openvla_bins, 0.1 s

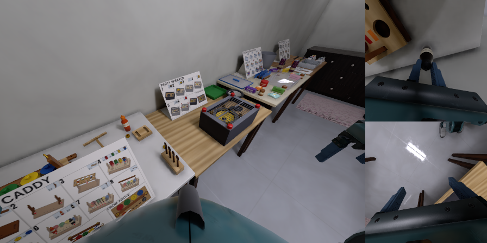R 474 108 360, 0 74 67, -100 -3 3, 110. L -689 408 276, -9 74 66, 14 67 -73, 25. Base. Camera 606, 0 -74 -67

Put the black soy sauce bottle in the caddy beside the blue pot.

128 128 128 128 128 128 255 131 114 123 128 135 133 0 128 128 128
